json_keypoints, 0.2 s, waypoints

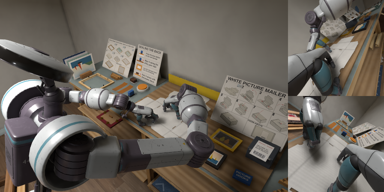R 775 18 30, 1 1 -100, 0 100 1, 69, tips 19 -4 153, 21 115 155, 8 55 88. L 610 65 18, 16 -11 -98, -79 57 -20, 23, tips 24 -27 135, 25 -87 135, 8 -54 93. Base. Camera -42 -705 938, 52 64 -57, 73 -68 -9
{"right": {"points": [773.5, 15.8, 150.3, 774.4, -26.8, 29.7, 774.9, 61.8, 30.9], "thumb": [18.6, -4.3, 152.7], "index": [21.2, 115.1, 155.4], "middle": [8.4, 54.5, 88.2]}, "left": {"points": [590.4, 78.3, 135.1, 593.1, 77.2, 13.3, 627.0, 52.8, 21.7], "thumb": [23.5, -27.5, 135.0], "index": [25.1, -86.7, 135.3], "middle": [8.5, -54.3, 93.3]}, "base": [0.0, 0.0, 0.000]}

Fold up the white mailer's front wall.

{"right": {"points": [774.6, 8.9, 129.5, 774.4, -21.2, 7.7, 774.7, 52.4, 11.7], "thumb": [21.6, 4.2, 153.7], "index": [21.7, 111.5, 155.4], "middle": [8.4, 54.5, 87.2]}, "left": {"points": [596.9, 79.5, 138.9, 606.2, 73.9, 18.6, 628.0, 58.0, 24.2], "thumb": [19.6, -36.0, 132.5], "index": [25.3, -87.0, 135.8], "middle": [8.5, -54.3, 93.4]}, "base": [0.1, 0.0, 0.000]}
